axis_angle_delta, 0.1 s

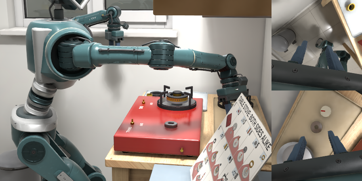R 627 -351 104, 12 -32 -94, -94 -33 0, 55. L 328 399 234, 0 1 -100, 33 -95 -1, 46. Base. Camera -94 -1648 602, 24 93 -26, 97 -25 -1

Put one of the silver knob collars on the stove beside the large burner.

right position: 0.9 -2.1 -2.3; rotation: -0.88 -0.48 0.05 1.5
left position: 0.0 0.0 0.0
